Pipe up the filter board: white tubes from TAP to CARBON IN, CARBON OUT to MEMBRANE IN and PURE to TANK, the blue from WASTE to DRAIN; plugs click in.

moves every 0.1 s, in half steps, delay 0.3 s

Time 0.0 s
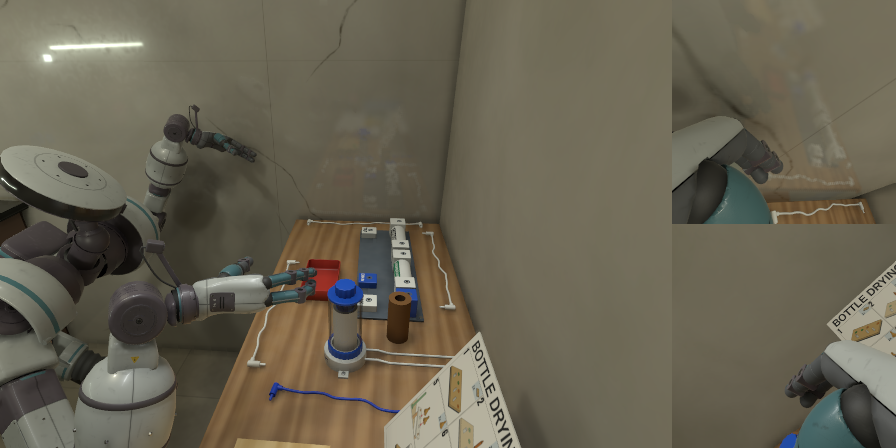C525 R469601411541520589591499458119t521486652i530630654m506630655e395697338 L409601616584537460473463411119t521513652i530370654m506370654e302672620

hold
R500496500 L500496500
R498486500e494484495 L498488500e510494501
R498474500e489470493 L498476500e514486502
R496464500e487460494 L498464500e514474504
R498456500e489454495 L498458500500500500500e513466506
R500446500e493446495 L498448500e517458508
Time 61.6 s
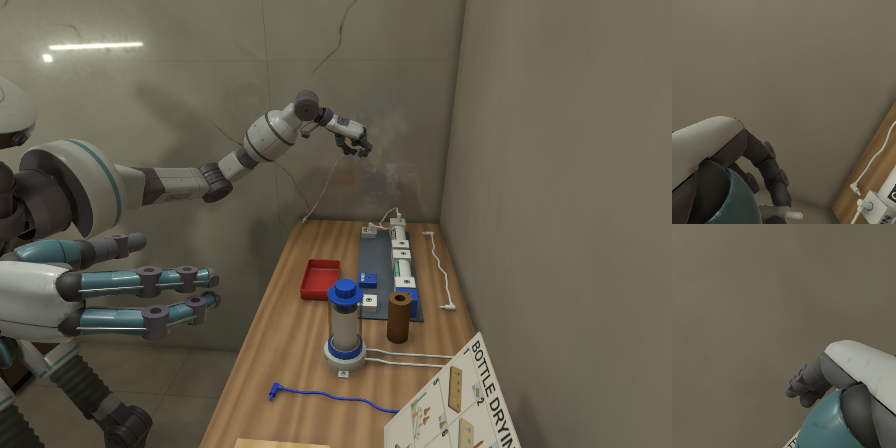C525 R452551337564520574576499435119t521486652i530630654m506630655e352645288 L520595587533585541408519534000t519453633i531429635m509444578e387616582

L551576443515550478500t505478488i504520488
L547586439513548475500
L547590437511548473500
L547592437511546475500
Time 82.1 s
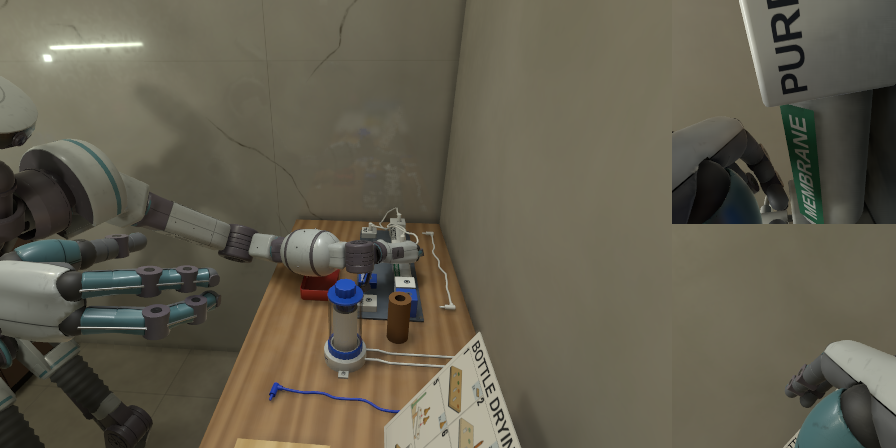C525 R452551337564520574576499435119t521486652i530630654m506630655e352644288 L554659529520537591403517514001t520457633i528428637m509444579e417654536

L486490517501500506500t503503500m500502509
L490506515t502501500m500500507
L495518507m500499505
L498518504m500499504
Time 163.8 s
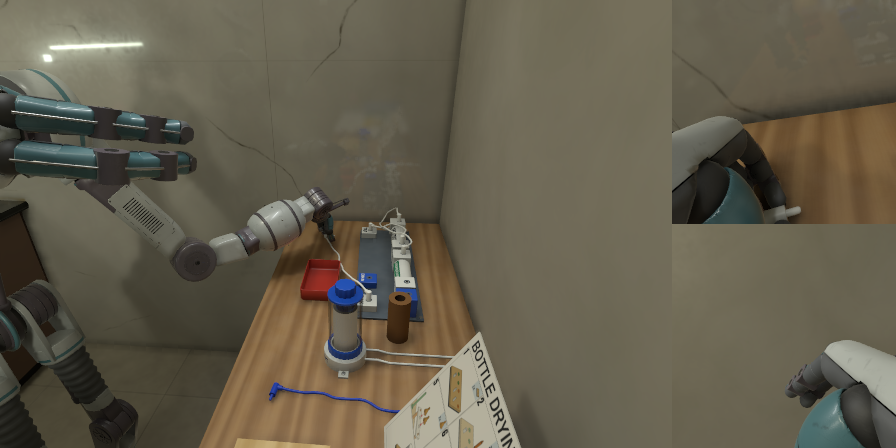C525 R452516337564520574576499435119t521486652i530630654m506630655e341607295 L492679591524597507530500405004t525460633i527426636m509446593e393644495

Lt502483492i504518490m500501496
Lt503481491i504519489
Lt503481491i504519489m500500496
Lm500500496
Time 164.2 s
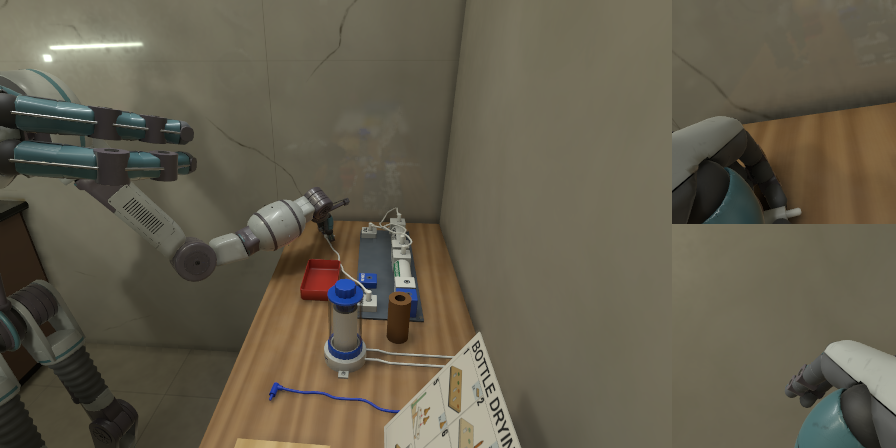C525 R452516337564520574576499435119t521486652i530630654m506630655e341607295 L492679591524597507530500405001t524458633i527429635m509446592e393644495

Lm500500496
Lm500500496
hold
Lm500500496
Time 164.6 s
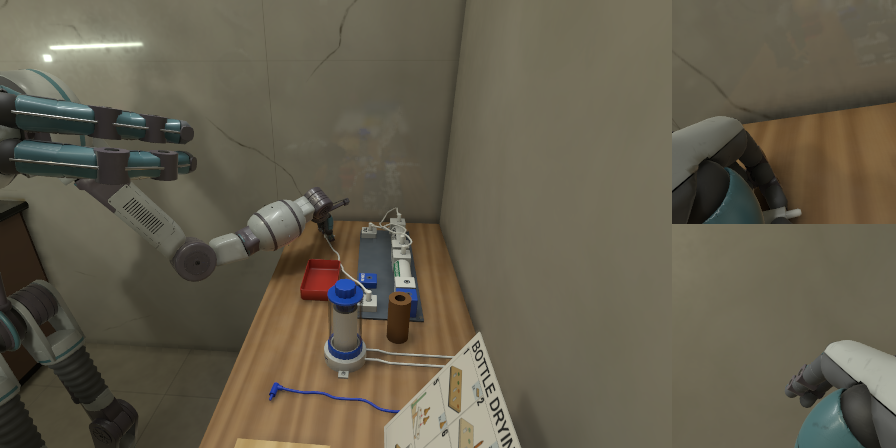C525 R452516337564520574576499435119t521486652i530630654m506630655e341606295 L492679591524597507530500405000t524458632i527430635m509446587e393644495

hold
L500496500t503481490m500499497
L504462498500504502500
L508424497502510502500
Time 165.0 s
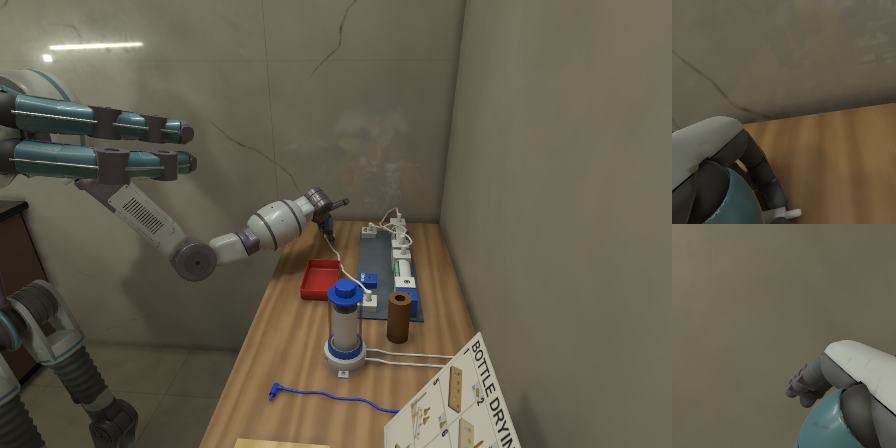C525 R452516337564520574576499435119t521486652i530630654m506630655e341607295 L492679591524597508530500405000t524458632i527430635m509446582e393644495

L523408491507526509500
L534420482512542517500e503494528
L543428477514550522500e500494536
L545434477514550522500
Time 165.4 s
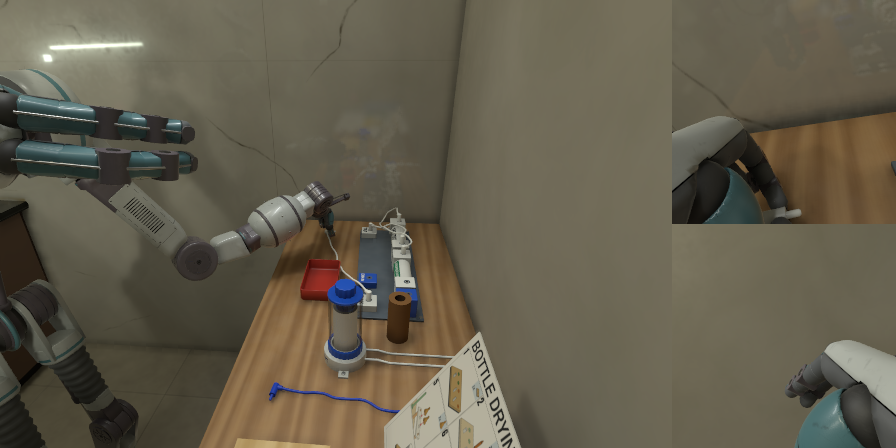C525 R452516337564520574576499435119t521486652i530630654m506630655e342606295 L493672591524597507527501404000t524458632i527430635m509445579e395643495

L545436477512552519500
L545434479512552519500
L543434477512552519500
L543434477512552519500
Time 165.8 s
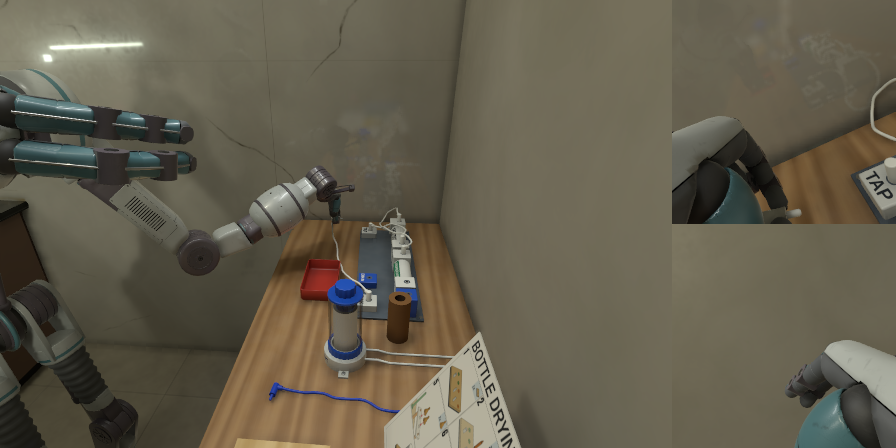C525 R452516337564520574576499435119t521486652i530630654m506630655e341606295 L500656587512599511494512401000t524457632i527430635m509445579e395641501

L543436475512552519500
L543436475512552517500
L544440471512552515500
L542446467514554516500
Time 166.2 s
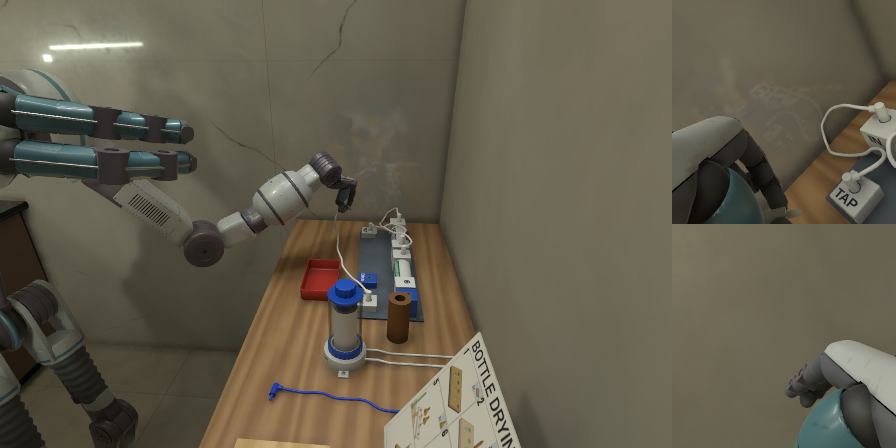C525 R452516337564520574576499435119t521486652i530630654m506630655e341606295 L509642582502598518456517412000t524457632i527430635m509445579e398638509

L539454460517554514500
L537460456517554510500
L536468452517554506500
L534474446518554504500
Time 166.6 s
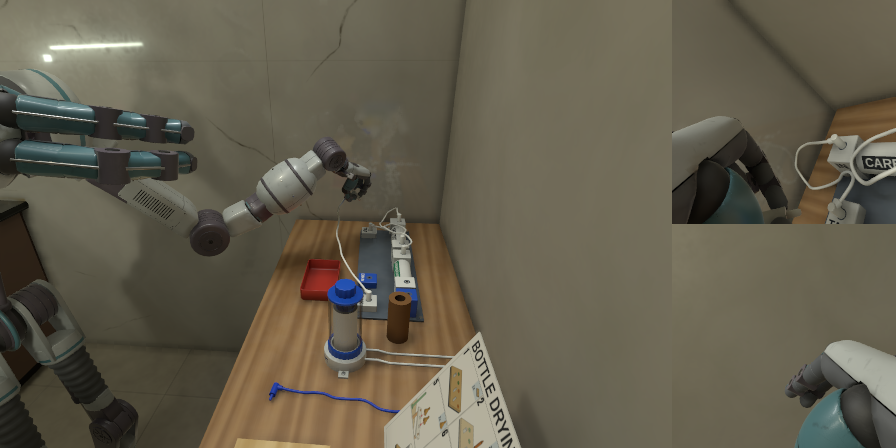C525 R452516337564520574576499435119t521486652i530630654m506630655e341607295 L518630576498596529424517437000t524457632i527430635m509445579e401633517

L531482441518554502500
L529486437518554500500
L528496435517554496500
L526502430517554492500
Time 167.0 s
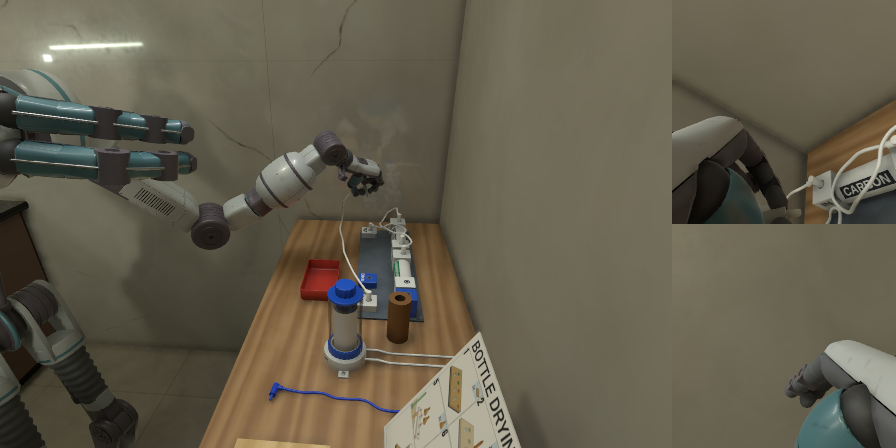C525 R452516337564520574576499435119t521486652i530630654m506630655e341607295 L526622566505591542405518473000t524457632i527430635m509445579e399631523

L524510426517554490500
L523516422517554488500
L521522420518552486500
L519530420516552484500
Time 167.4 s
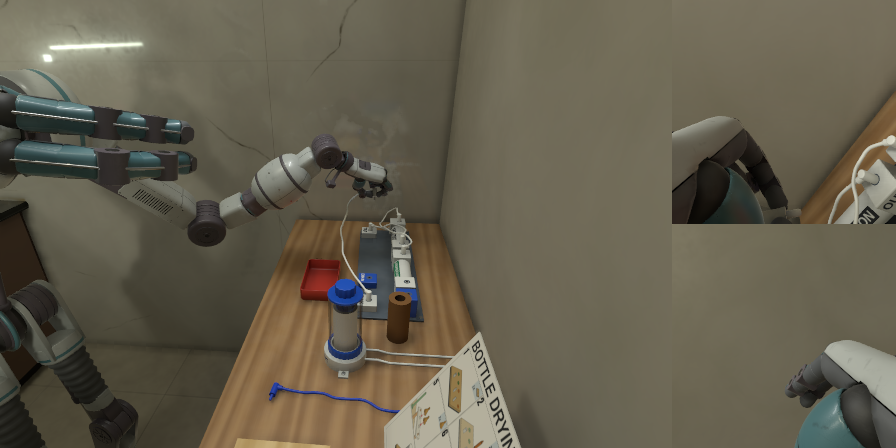C525 R452516337564520574576499435119t521486652i530630654m506630655e341606295 L532621553524584549403520514000t524457632i527430635m509445579e394632529

L519532418514554481500
L519534418514554481500
L519536418516554482500
L521534418516552482500
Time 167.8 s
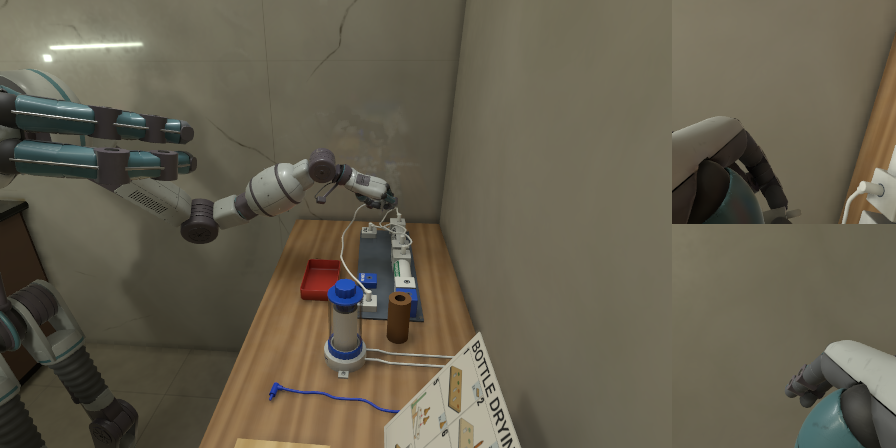C525 R452516337564520574576499435119t521486652i530630654m506630655e341606295 L538625535550574546417524551000t524457632i527430635m509445579e387633536

L521532422514550481500e506442567
L519532426512548483500e519430565
L517530436510546485500e528428556
L516524445510540487500
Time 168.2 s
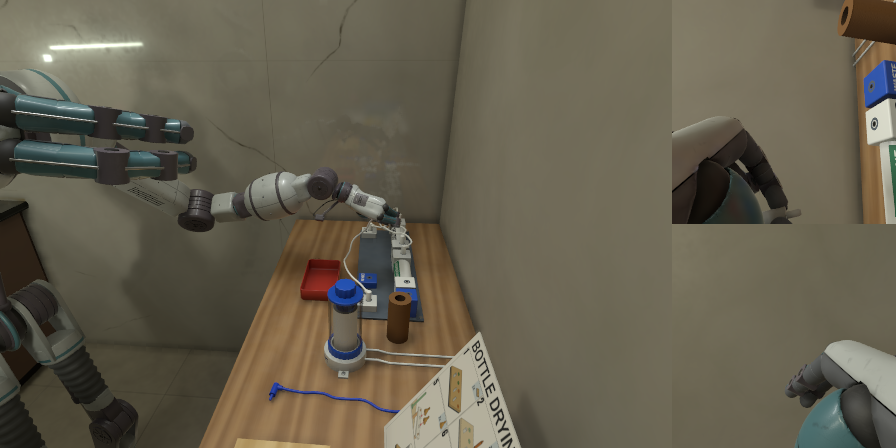C525 R452516337564520574576499435119t521486652i530630654m506630655e341606295 L543631517573561531446524581000t524457632i527430635m509445579e384627547

L516528451512536487500
L516526447512538487500e528524453
L518530444512542487500e528558413
L516540445510542485500e531556405
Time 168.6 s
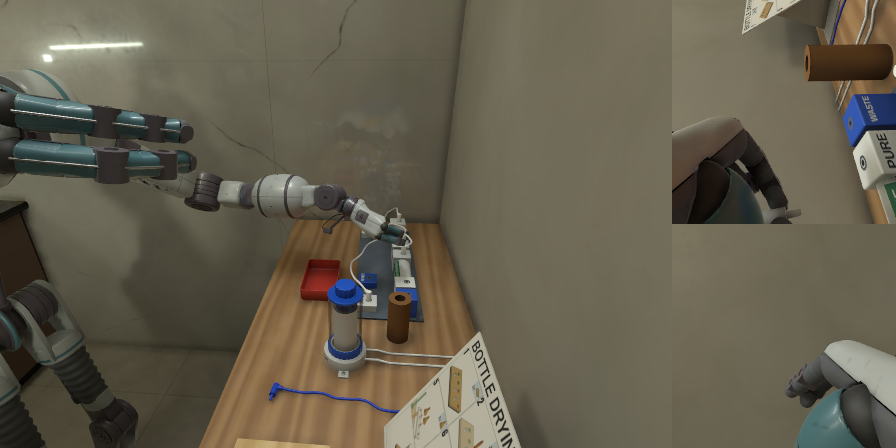C525 R452516337564520574576499435119t521486652i530630654m506630655e341607295 L547637502586550511476520595000t524457632i527430635m509445579e389615557

L512554465506538485500
L508552485503530488500
L502534496501518494500
hold
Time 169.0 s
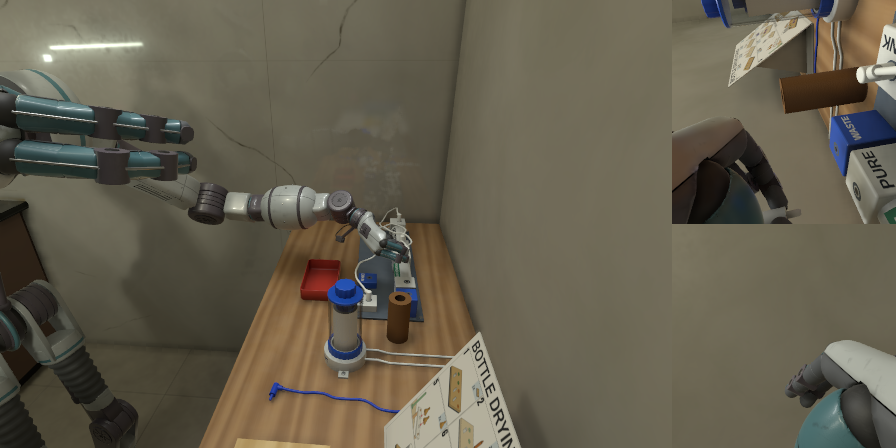C525 R452517337564520574576499435119t521486652i530630654m506630655e342607295 L550643490591541489506513599000t524457632i527430635m509445579e395623543

hold
hold
L500510500504498504500
L502520498507498507500
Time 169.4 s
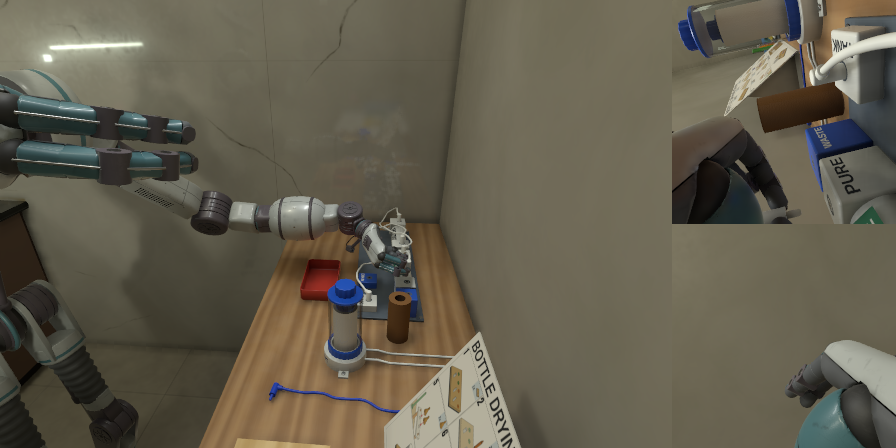C525 R452516337564520574576499435119t521486652i530630654m506630655e342606295 L551650487590535476522512597000t524457632i527430635m509445579e399626535

L502524500509500507500
L500522500507500507500
L500516500504500504500
L498514498
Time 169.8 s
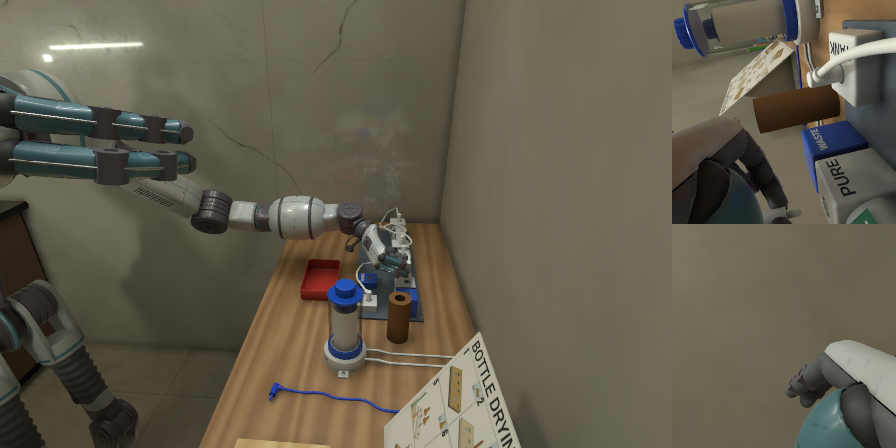C525 R452516337564520574576499435119t521486652i530630654m506630655e341607295 L551652487590538477520510597000t524457632i527430635m509445579e399625535

L500514498
L500514500
L500510500
L500510500
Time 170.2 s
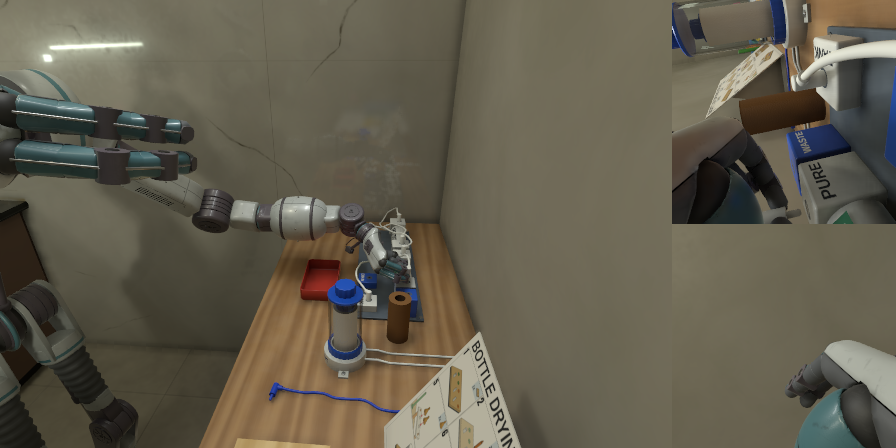C525 R452516337564520574576499435119t521486652i530630654m506630655e342607295 L551656487588541479520507598000t524457632i527430635m509445579e400624535

L500510502
L500510502
hold
hold
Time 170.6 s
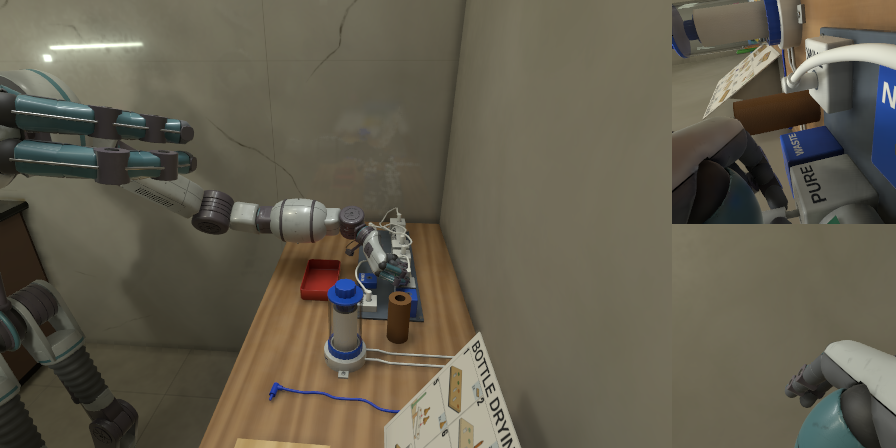C525 R452516337564520574576499435119t521486652i530630654m506630655e341606295 L551658487589541479520507598000t524457632i527430635m509445579e400625534

L500510502
L500512502
L498514502
L498510504
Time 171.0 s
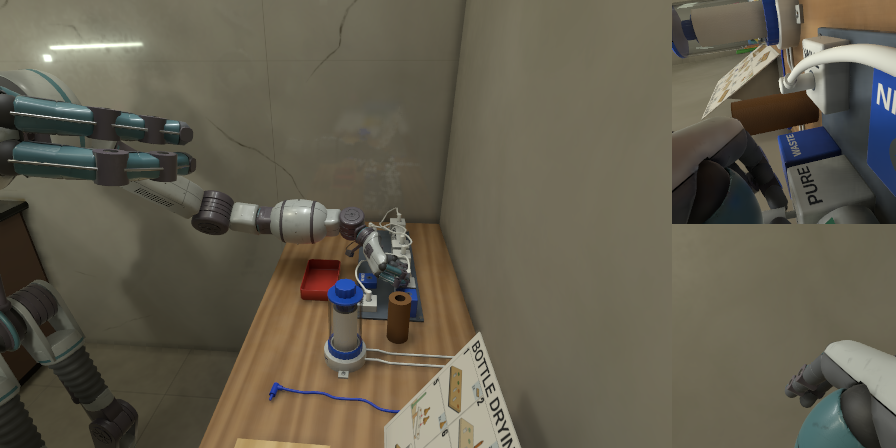C525 R452516336564520574576499435119t521486652i530630654m506630655e341607295 L551659487588541479520507598000t523457632i527430635m509445579e400625533

hold
L500510502
hold
hold
